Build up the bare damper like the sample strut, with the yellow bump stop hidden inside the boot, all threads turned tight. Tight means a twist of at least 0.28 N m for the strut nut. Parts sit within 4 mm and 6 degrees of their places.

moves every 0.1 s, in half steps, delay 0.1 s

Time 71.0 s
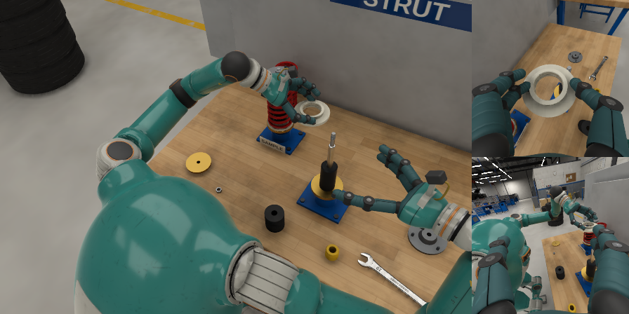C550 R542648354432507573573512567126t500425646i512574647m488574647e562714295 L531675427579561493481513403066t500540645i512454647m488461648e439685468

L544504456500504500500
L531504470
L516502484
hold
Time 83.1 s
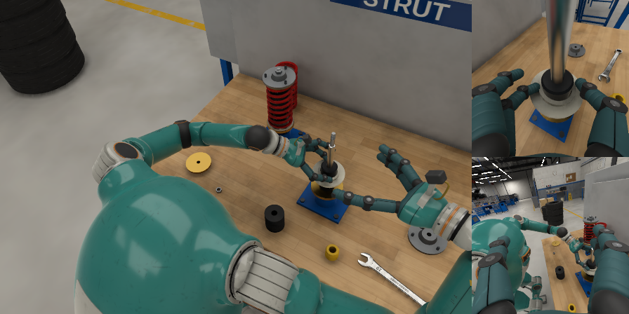C550 R542648354432507573573512567126t500425646i512574647m488574647e562714295 L541725419586550489482508402068t500549645i512451647m488477645e430720459

L500516488
L500522488
L497528489
L497528489
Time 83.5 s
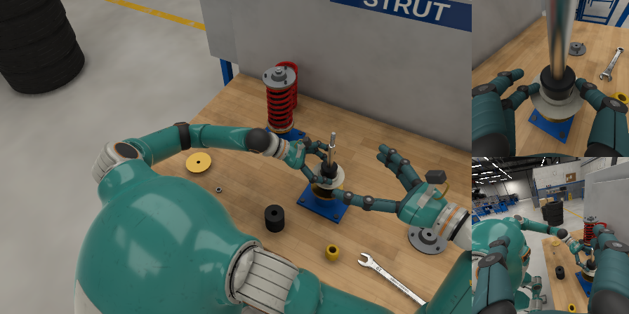C550 R542648354432507573573512567126t500425646i512574647m488574647e562714295 L542728419586550489482509402068t500549645i512451647m488477645e429721458

L500530488
L500530488
L500528488
L500528488
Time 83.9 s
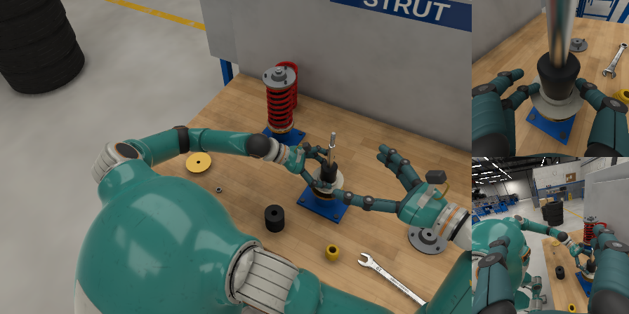C550 R542648354432507573573512567126t500425646i512574647m488574647e562714295 L542734419586550489482509402068t500549645i512451647m488477645e427724457

L497528489
L498526487
L500522488
L500518488
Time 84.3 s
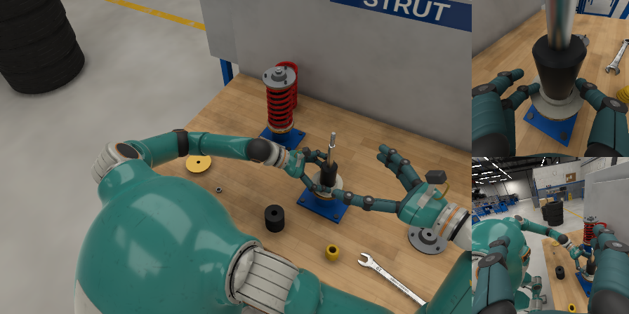C550 R542648354432507573573512567126t500425646i512574647m488574647e562714295 L542739419586550489482509402068t500549645i512451647m488477645e426726456

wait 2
Lt500498501
Lt500497501
Lt500498501m500513497
Lt500499500m500505499
L499504490t500501499i500499500m500499500
